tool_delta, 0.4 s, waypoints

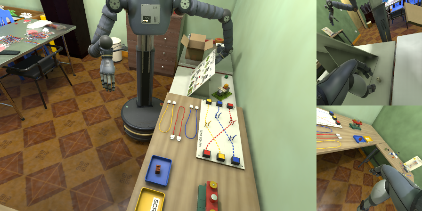R -225 584 822, 0 100 0, 18 0 -98, 96, tips 15 -12 123, 21 106 124, 4 106 125, -13 107 122, -28 104 102. L 524 778 1424, -13 98 15, 90 6 44, 24, tips 15 -27 125, 24 -66 125, 6 -66 125, -10 -40 66, -21 -39 60. Base. Camera 845, 4 67 74, 100 -7 0

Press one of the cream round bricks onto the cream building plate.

R500500500 L516490506497504523501t500500499i500500500m500500500r500500500l500500500 B500500500
